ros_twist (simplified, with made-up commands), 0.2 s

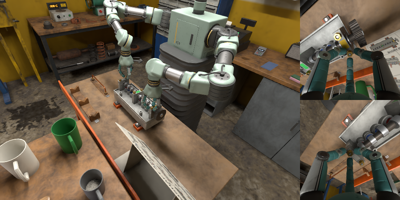R 391 -196 182, 0 0 -100, 96 28 0, 23, tips 0 -20 147, 17 10 147, -17 9 146. L 446 134 179, 0 0 -100, 0 100 0, 23, tips 0 20 146, 17 -9 147, -17 -10 146. Base. Camera 885 609 780, -50 -57 -65, -77 63 5

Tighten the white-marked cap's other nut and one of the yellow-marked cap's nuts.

right_twist: {linear: {x: 0.003, y: -0.001, z: -0.001}, angular: {x: 0.00, y: 0.00, z: 0.00}}
right_gripper: {position: 0.024}
right_thumb: {thumb_x: 0.000, thumb_y: 0.000, thumb_z: 0.000}
right_index: {index_x: 0.000, index_y: 0.000, index_z: 0.000}
right_middle: {middle_x: 0.000, middle_y: 0.000, middle_z: 0.000}
left_twist: {linear: {x: 0.000, y: 0.000, z: 0.000}, angular: {x: 0.00, y: 0.00, z: 0.00}}
left_gripper: {position: 0.023}
left_thumb: {thumb_x: 0.000, thumb_y: 0.000, thumb_z: 0.000}
left_index: {index_x: 0.000, index_y: 0.000, index_z: 0.000}
left_middle: {middle_x: 0.000, middle_y: 0.000, middle_z: 0.000}
cmd_vel: {linear: {x: 0.000, y: 0.000}, angular: {z: 0.00}}
